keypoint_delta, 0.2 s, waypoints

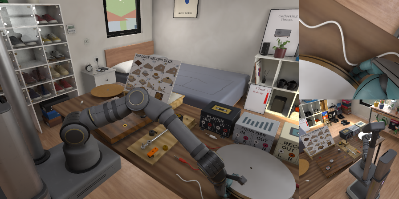R 296 588 462, 79 37 49, -32 93 -20, 60, tips 13 3 104, 18 76 105, 3 76 105. Base. Camera 1417, -1 44 90, 100 2 0

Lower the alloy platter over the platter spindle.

R502513499500467501516473511t500500500i500500500m500500500 B500500500
